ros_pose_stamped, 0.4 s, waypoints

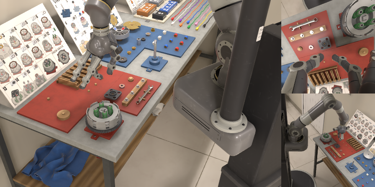R 529 196 133, 0 0 -100, -16 99 0, 25, tips 0 -26 176, 30 125 157, 0 22 178, -30 124 157. Base. Camera -432 688 862, 65 -45 -61, -57 -82 1
pose: {position: {x: 0.5290, y: 0.1957, z: 0.1327}, orientation: {x: 0.078, y: -0.997, z: 0.001, w: 0.001}}
gripper: {position: 0.0247}
thumb: {thumb_x: 0.0000, thumb_y: -0.0256, thumb_z: 0.1757}
index: {index_x: 0.0303, index_y: 0.1248, index_z: 0.1567}
middle: {middle_x: 0.0000, middle_y: 0.0224, middle_z: 0.1781}
ring: {ring_x: -0.0303, ring_y: 0.1244, ring_z: 0.1571}
base: {forward: 0.0000, left: 0.0000, turn_left: 0.000}

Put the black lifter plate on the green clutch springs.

pose: {position: {x: 0.5261, y: 0.1957, z: 0.1342}, orientation: {x: 0.078, y: -0.997, z: 0.001, w: -0.001}}
thumb: {thumb_x: 0.0000, thumb_y: -0.0257, thumb_z: 0.1756}
index: {index_x: 0.0303, index_y: 0.1251, index_z: 0.1571}
middle: {middle_x: 0.0000, middle_y: 0.0223, middle_z: 0.1778}
ring: {ring_x: -0.0303, ring_y: 0.1249, ring_z: 0.1565}
base: {forward: -0.0621, left: 0.0000, turn_left: 0.000}
